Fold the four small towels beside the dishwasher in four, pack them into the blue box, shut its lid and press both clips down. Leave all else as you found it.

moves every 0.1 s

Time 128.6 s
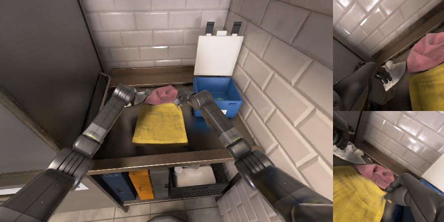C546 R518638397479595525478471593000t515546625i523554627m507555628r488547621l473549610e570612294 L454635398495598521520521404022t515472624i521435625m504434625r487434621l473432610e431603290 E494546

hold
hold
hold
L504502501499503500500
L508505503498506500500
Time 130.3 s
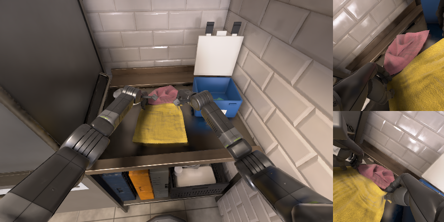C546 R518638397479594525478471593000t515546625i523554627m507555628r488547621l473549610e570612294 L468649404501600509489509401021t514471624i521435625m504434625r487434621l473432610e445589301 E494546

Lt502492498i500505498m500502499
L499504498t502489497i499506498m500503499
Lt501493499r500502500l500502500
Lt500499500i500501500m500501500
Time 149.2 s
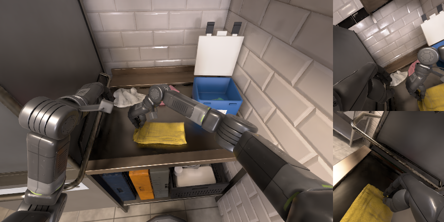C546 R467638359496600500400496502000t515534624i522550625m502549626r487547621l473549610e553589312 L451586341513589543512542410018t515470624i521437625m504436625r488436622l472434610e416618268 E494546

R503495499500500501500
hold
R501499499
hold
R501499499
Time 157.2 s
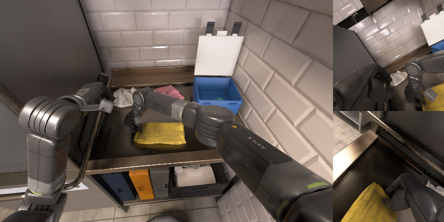C546 R464649358524597499403524502004t516532625i521550625m504553626r487547622l472549609e535580313 L451586341513589543512542410018t515470624i521437625m504436625r488436622l472434610e417618268 E494546

Rt500506499i500499500m500498499
Rt501520494i499493497m500495497
Rt503533487i498486494m501492495
Rt505541480i498481491m501488494
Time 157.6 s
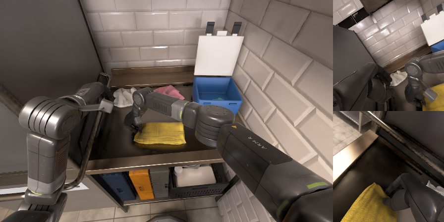C546 R464649358524597499403525502000t516535625i522549625m504552626r487547622l473549609e535580313 L451586341513589543512542410018t515470624i521437625m504436625r488436622l472434610e417618268 E494546

Ri497481490m501489494
R501500499t504539480i497480490m501488494
hold
hold
hold
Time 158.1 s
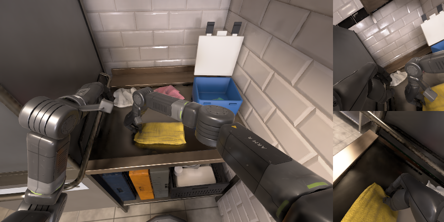C546 R464649358525597499403525502000t516536625i521549625m505551626r487547622l473549609e535580313 L451586341513589543512542410018t515470624i521437625m504436625r488436622l472434610e417618268 E494546

Re498510495
Re497516492
Re496516492
Re496514493
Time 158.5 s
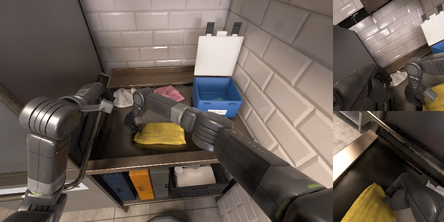C546 R464650358524597499403524502000t516536625i521549625m505551626r487547622l473549609e534585311 L451586341513589543512542410018t515470624i521437625m504436625r488436622l472434610e417618268 E494546

Re495513492
Re493513491
Re492512491
Re492511491
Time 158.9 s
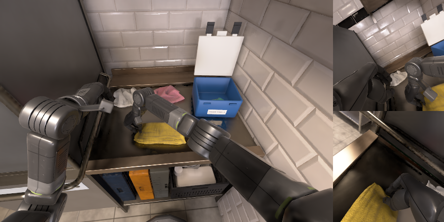C546 R464649358524597499403524502000t516536625i521549625m505551626r487547622l473549609e531591308 L451586341513589543512542410018t515470624i521437625m504436625r488436622l472434610e417618268 E494546

Re493509492
hold
hold
hold
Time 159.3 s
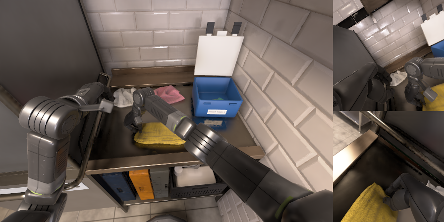C546 R464649358524597499403524502000t516536625i521549625m505551626r487547622l473549609e530593306 L451586341513589543512542410018t515470624i521437625m504436625r488436622l472434610e417618268 E494546

R501497499500500502500
R500493499500500505500
R501489499500500508500e515505502
R502486499501500509500e519505503
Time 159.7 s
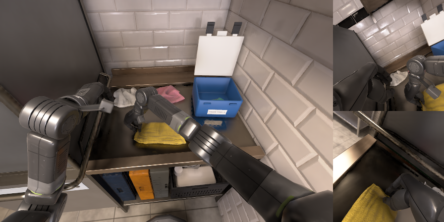C546 R464646358517599500401517502000t516537625i521549625m505551626r487547622l473549609e533594306 L451586341513589543512542410018t515470624i521437625m504436625r488436622l472434610e417618268 E494546

R504486500501500508500e518504503
R506486499500500507500e517504503
R507487499500500507500e518504502
R508487498500500507500e518504502
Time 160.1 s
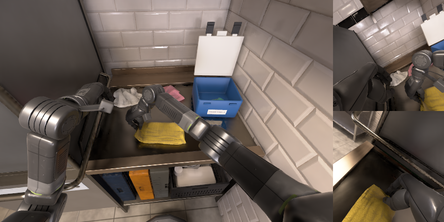C546 R466641358506600500400506502000t516537625i521549625m505552626r487547622l473549609e541596307 L451586341513589543512542410018t515470624i521437625m504436625r488436622l472434610e417618268 E494546

R508487498500500507500
R508487499500500506500
R507489500500500505500
R504493499500500503500
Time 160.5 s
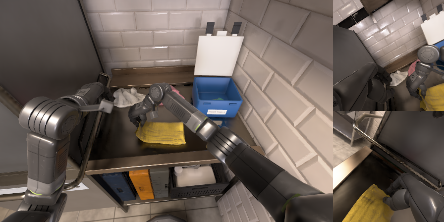C546 R468636358497600500400497502000t516537625i521550625m505552626r487547622l473549609e548598307 L451586341513589543512542410018t515470624i521437625m504436625r488436622l472434610e416618268 E494546

hold
R501498499
hold
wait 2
R501499499500500501500
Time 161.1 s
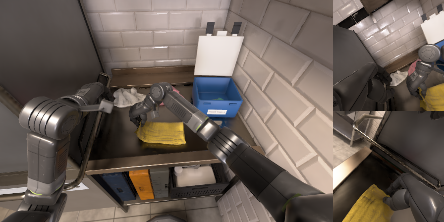C546 R468636358497600500400497502000t516537625i521550625m505552626r487547622l473549609e548599307 L451586341513589543512542410018t515470624i521437625m504436625r488436622l472434610e416618268 E494546

R504498499
R510497499500500503500
R516496499500500505500
R521496499500500506500
